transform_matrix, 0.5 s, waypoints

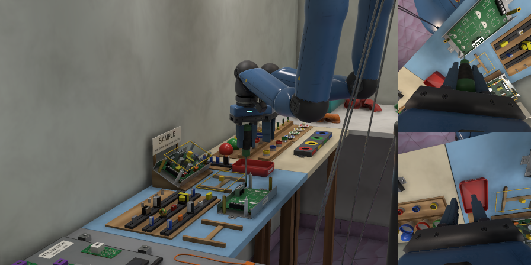R 423 -230 124, 0 0 -100, -10 100 0, 32. L 392 11 163, 0 0 -100, 70 72 0, 30. Base. Camera -392 1637 650, 49 -84 -24, -86 -50 -1
right matrix: -0.995 -0.096 0.000 0.423 -0.096 0.995 -0.002 -0.230 0.000 -0.002 -1.000 0.124; gripper: 0.032
left matrix: -0.715 0.699 0.001 0.392 0.699 0.715 0.003 0.011 0.002 0.002 -1.000 0.163; gripper: 0.030
base: 0.000 0.000 0.000

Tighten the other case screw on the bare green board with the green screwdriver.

right matrix: -0.995 -0.096 0.000 0.422 -0.096 0.995 -0.002 -0.230 0.000 -0.002 -1.000 0.125
left matrix: -0.951 -0.310 0.001 0.392 -0.310 0.951 -0.004 0.014 0.000 -0.005 -1.000 0.162; gripper: 0.000
